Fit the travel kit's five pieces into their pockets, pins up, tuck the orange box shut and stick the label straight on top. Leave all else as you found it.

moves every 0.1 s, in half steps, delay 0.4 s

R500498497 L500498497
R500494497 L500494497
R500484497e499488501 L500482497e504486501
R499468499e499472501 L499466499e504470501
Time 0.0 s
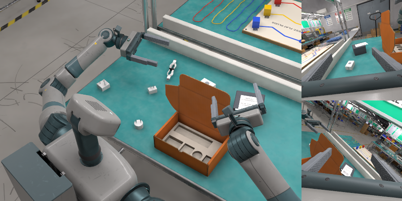C545 R560734499507519598593463501128e596780388 L503778608592507461460508409128e380805585

R499450499e500454503 L499450499e504454501
R497436497e500444506 L497438497e506446503
R498434496e502442504 L500436497e506442503
R500438497e500444503 L500436497e504442501
R500442497e500446500 L500440497e504442501
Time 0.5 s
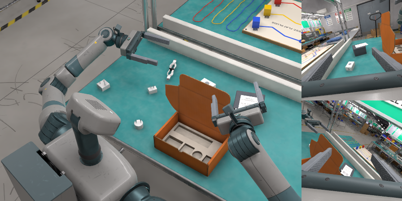C545 R560731499507519598593463501128e596776388 L503774608592507461460508409128e380801585

R500442497e500446500 L499440499e504444501
R500444497e500448500 L499442499e504446501
R500444497e500448503 L499442499e504448501
R499448499e500452503 L500446497e504450501
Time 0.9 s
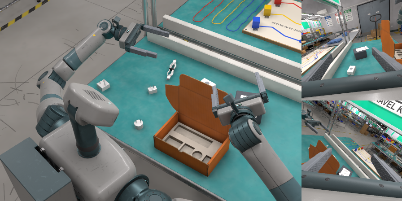C545 R560720499507519598593463501128e596765388 L503764608592507461460508409128e380790585

R497450497e499454501 L500448497e503450500
R497458497e497460494 L498458496e503454497
R498472496 L498472496e503468497
hold
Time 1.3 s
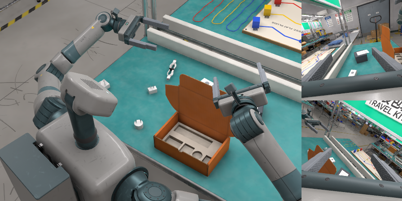C545 R561711499507519598593463501128e596756388 L503754608592507461460508408128e380781585

L500496497
hold
hold
hold
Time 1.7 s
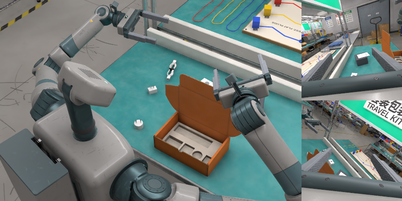C545 R560704499507519598593463501128e596750387 L503748608592508461460508409128e380775585

L499498499500498500460
L501504501502494504460
L505514507502486510460
L508524510501478517472
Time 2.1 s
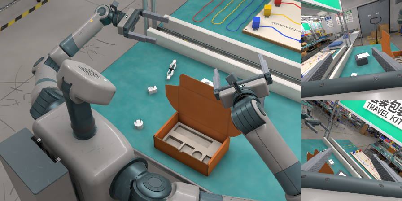C545 R560704499507519598593463501128e596750387 L503748608592507461460508409128e380775585

L509532517500470521500
L511538518501466525500
L511542521503462527500
L511544521503462527500
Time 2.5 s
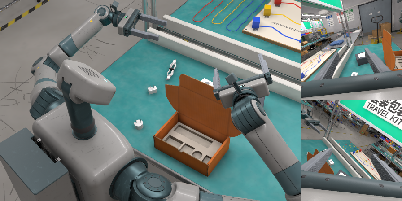C545 R560704499507519598593463501128e596750387 L504749609593511466465507407069e377773585

L508544521503460527500
L508544521501460528500
L505542521501460528500
L505542521500462527500
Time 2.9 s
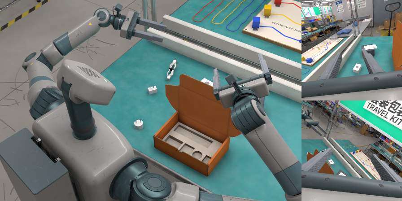C545 R560704499507519598593463501128e596750387 L506756612596525485483504401064e370765585

L505542521497462527500
L505542521493460526500
L505542521490460526500
L504542520488460525500
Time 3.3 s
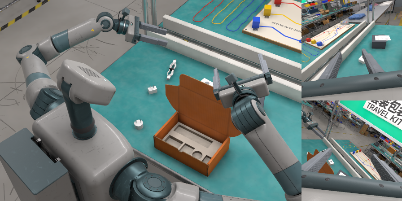C545 R560704499507519598593463501128e596750387 L508765616591541507506504400064e368758586

L502542518488460525500
L502542515487460526500
L502542515487460526500
L502542515486460525500
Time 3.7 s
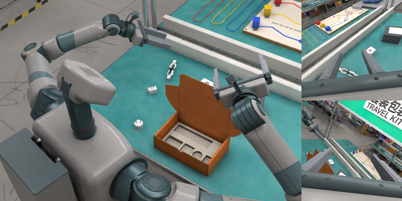C545 R560704499507519598593463501128e596750387 L509772620580555525528502404064e376759589

L503542514486460525500
L502542513484462523500
L502542513483462522500
L501542511480462519500
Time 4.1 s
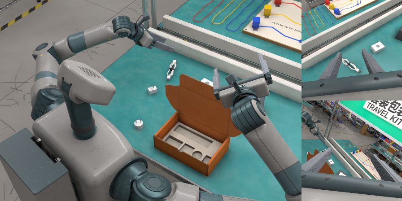C545 R560704499507519598593463501128e596750387 L510780623564568537549501413064e388762591

L502542510478462518500
L503542508477462517500
L503542508477460514500
L505540507477460514500
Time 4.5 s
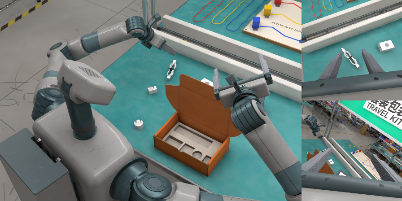C545 R560704499507519598593463501128e596750387 L510788626545579542568501426064e402764593

L503540506477462514500
L503538506477464514500
L502536504478466512500
L502530504482470511500
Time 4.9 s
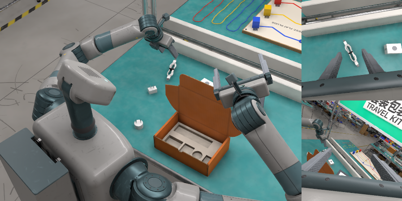C545 R561704499507519598593463501128e596750387 L511795628527588538583498444064e414765592

L501524501485476508500
L500512503
L500504500496492502500
hold
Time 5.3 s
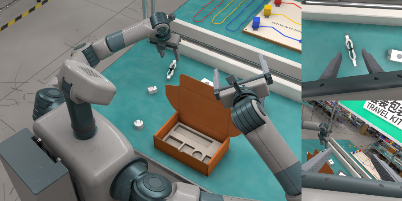C545 R561704499507519598593463501128e596750387 L512802629513595529593499463064e425765591

hold
hold
L499498499
hold
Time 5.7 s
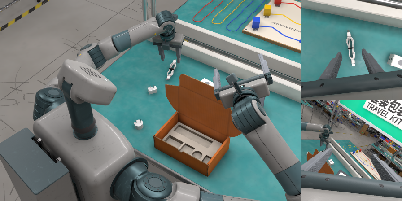C545 R561704499507519598593463501128e596750387 L512805629508597525596500472064e429765591

hold
L496496499
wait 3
L499514504
L501530511
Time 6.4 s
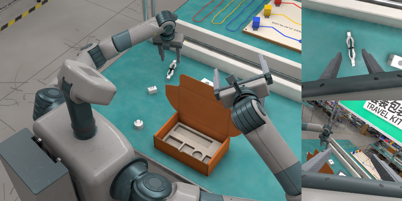C545 R561704499507519598593463501128e596750387 L512805629507597525596500472064e428765591

L501550517
L502558521
L502560518
L502554515
L500540508
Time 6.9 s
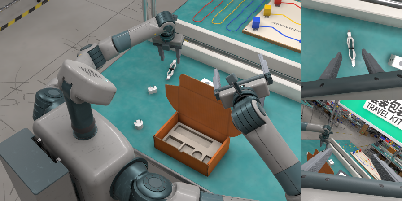C545 R560704499507519598593463501128e596750387 L512808631507597525596500472064e428766590

L499528504
L499516501
hold
hold
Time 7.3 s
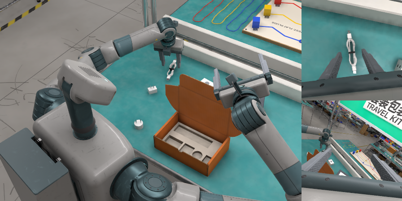C545 R561704499507519598593463501128e596750387 L513818634507597524596500472064e429770589

hold
L499498499500500500462
hold
hold
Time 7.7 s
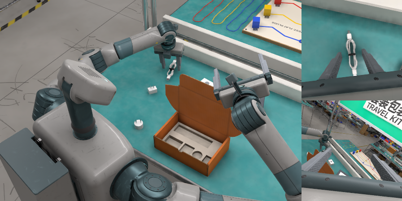C545 R560704499507519598593463501128e596750387 L513821634507597525596500472064e429771589

hold
L499494499
L497480497
L497464494
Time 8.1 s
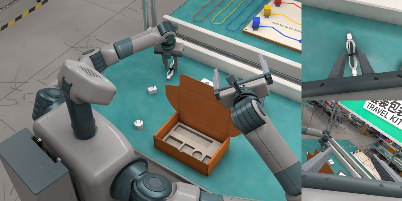C545 R560704499507519598593463501128e596750387 L513821634507597525596500472037e429771589

L489448485501506501500
L480440471501514501500
L468442452501526501500
L459448435500534503500
L450458422502542504500
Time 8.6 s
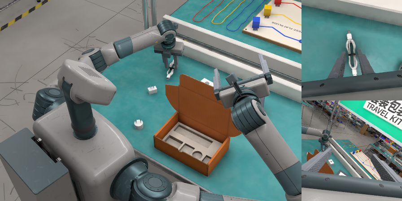C545 R561704499507519598593463501128e596750387 L512818634507597525596500472037e428769589

L445464415502544504500
R499498499 L442468409500548506500
L441468408500548506500
L442468406500548506500e430466509
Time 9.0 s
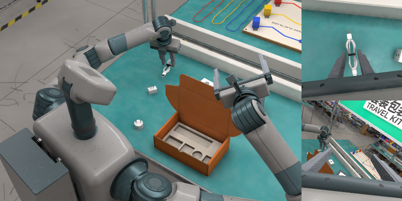C545 R560704499507519598593463501128e596750387 L507809626510596525591501458037e419767592

L440470405502548507500e431464507
L443470408500548506500
L448470409502550504500
L455474416502550504500
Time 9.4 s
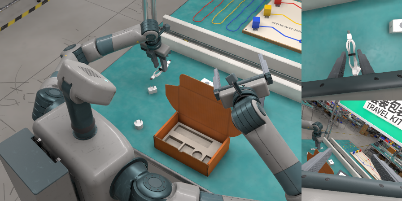C545 R560704499507519598593463501128e596750387 L498803611515596524575505435037e406765593

L464478418502550504500
L472480423502548504500
L478482426503548503500
L481484429504548501500
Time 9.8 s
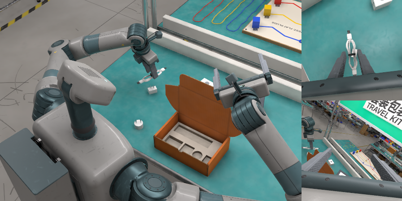C545 R560704499507519598593463501128e596750387 L488798596519596521554508416037e395760593

L481484429504548501500
L481484429503548503500
L483484430503548503500
L483484430501548501500
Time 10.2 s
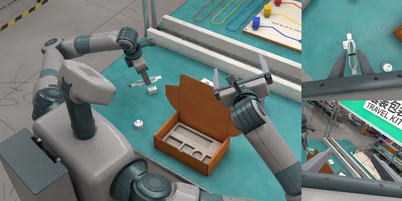C545 R560704499507519598593463501128e596750387 L484795583522596518527511404037e391758593

L483484430503548500500
L490484428503546500500
L499488426504544501500
L525492425504540501500
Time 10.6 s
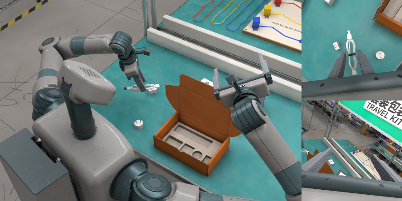C545 R560704499507519598593463501128e596750387 L481792571526596513499514401037e390756593

L547498424503534500500
L577504421504528498500e621506510
L595508419503522497500e640496503
L608510417504520496500e650492496
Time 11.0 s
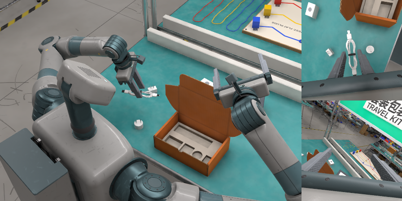C545 R560704499507519598593463501128e596750387 L479790559529595508472516405037e394756594

L614510417504518496500e651484489
L614512417504518496500e646488479
L612512418504518496500e642496469
L610516421503518494500
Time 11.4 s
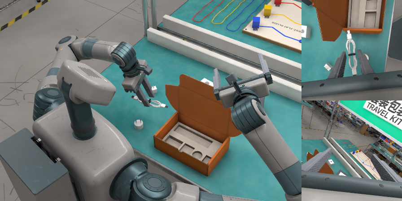C545 R561704499507519598593463500128e596750388 L493791545530595505457519412037e417757594

L602520430503516494500
L585532445503514494500
L566546463501510496500
L543560485501506496500
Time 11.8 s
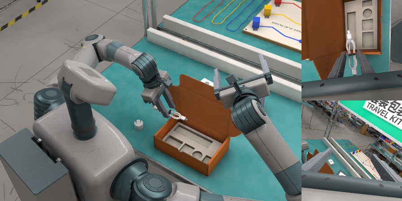C545 R561704499507519598593463500128e596750388 L512794531532595504448522417037e442755590

L526568502
L513564509
L505552510
L502532507500500500500
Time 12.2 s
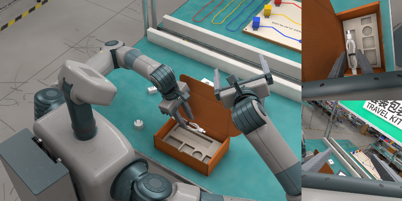C545 R561704498507519598593464501128e596750388 L527800522534594503442524422037e454761584

hold
hold
hold
hold
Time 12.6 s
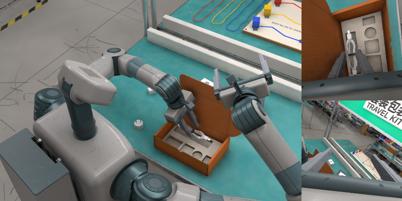C545 R561704499507519598593463501128e596750388 L530810523535594503442524422037e452767583

hold
hold
hold
L496498502
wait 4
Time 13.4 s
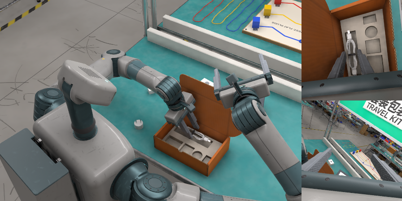C545 R561704499507519598593463501128e596750388 L530812524535594503442524422037e452767583

L499502499
L499506499
L499510499
L497510500
L497510500
L497510500
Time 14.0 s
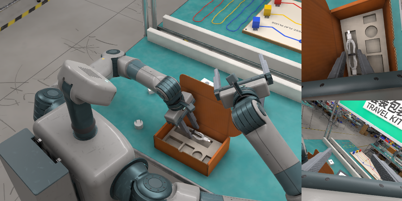C545 R561704499507519598593463501128e596750388 L530812524535594503442524422037e451768583

L497508500
L497506500
hold
hold
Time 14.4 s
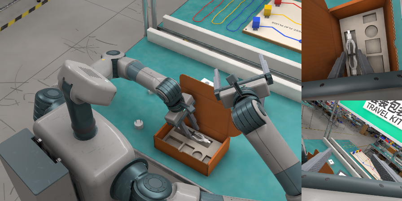C545 R561704499507519598593463501128e596750388 L530814524535594503442524423037e451769582

hold
L499498501500500500510
L499498501500500500507
hold
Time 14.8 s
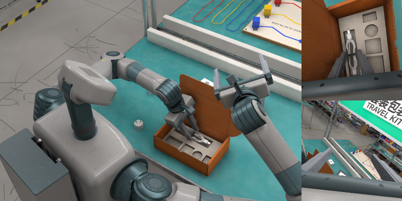C545 R561704499507519598593463501128e596750388 L530815524535594503442524422037e450770582

L499498499
L499494499
L497482497
L496466499
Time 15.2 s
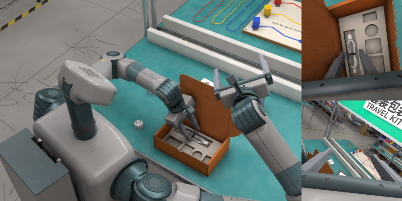C545 R561704499507519598593463501128e596750388 L530815524535594503442524422044e450770582

L489446498
L477434498499502499500
L456430501497506497500
L434436507494512497500
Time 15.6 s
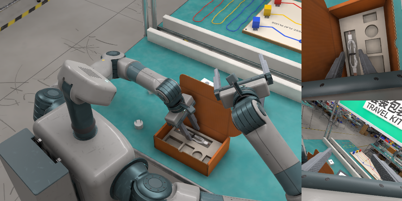C545 R561704499507519598593463501128e596750388 L530813524535594503442524422044e451768583

L409452520491518498500
L388466531489522498500
L376480538486524498500
L373484541484524496500e306486534
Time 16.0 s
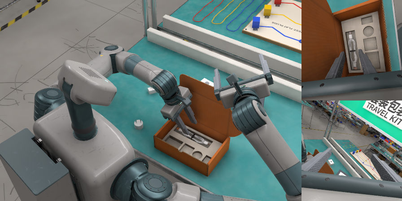C545 R561704498507519598593464501128e596750388 L524802524536593501440524424044e448762586

L383488551484522496500e303480520
L399492560484520496500e312476504
L426496578484514499500
L453502596486510501500
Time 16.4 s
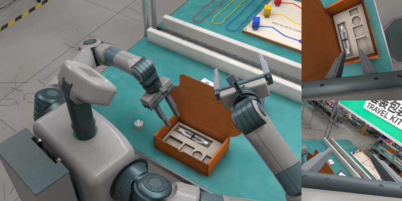C545 R561704499507519598593463501128e596750387 L505797530537592489430520431044e422760593

L480506614486504501500
L499510623486502501500
L519510625487500499500
L535510619489498501500
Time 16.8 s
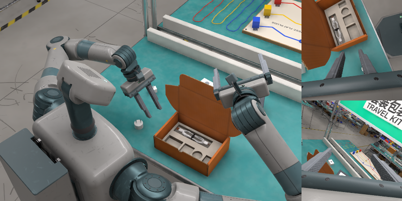C545 R560704499507519598593463501128e596750387 L491796542537590477424515437044e392756593

L556510608490496499500
L577510597489494498500
L593510588490494496500
L604510584491494495500e602516509
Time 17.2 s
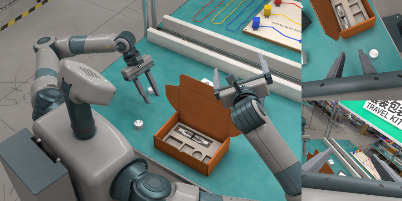C545 R560704499507519598593463501128e596750388 L493798564536588469424509436044e385756592

L610510581491494495500
L611508580491492495500
L611508580491492495500
L610510578491492495500
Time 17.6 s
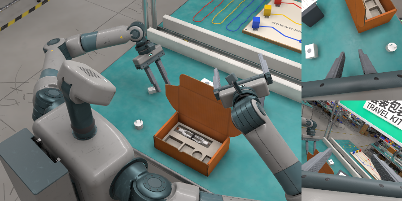C545 R560704499507519598593463501128e596750388 L507800580539585463425505433044e398759594

L607510576491492495500
L601508570493492496500
L586506560494494497500
L569504546497496497500
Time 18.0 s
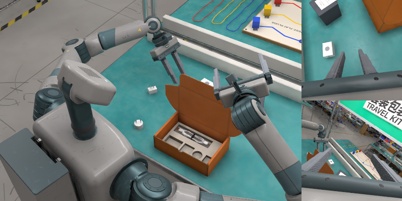C545 R560704499507519598593463501128e596750388 L526802594542581459428502431044e418761593

L544502526499496499500
hold
hold
hold
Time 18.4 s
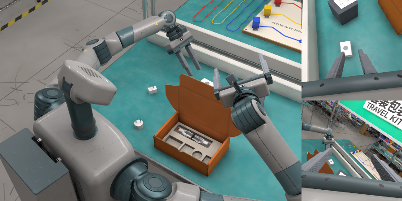C545 R561704499507519598593463500128e596750388 L541804606545577456430500428044e439759590

hold
hold
hold
hold
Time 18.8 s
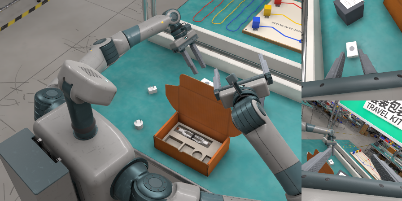C545 R560704499507519598593463501128e596750387 L544804607546577456431500427044e442758589

L500498497
hold
hold
L498498496500500500528
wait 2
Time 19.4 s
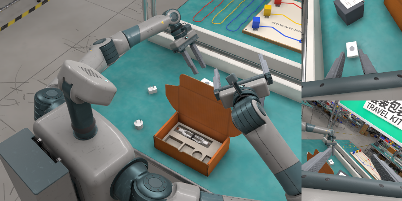C545 R560704499507519598593463501128e596750387 L544804607546577456431500427044e442758589

L499498499
L501502496
L507508490
L515518481
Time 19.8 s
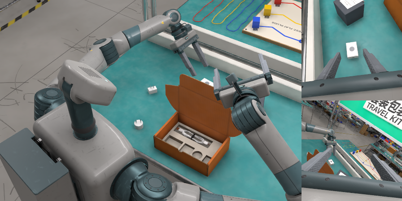C545 R561704499507519598593463501128e596750387 L544804607546577456431500427072e442758589

L523526475
L528534469
L530542467
L527542470
L520538478
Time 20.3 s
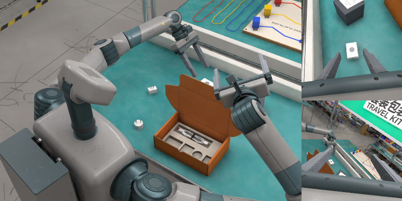C545 R560704499507519598593463501128e596750387 L546806605546577456431500427072e444760588

L515530484
L508526488
L503516494
hold
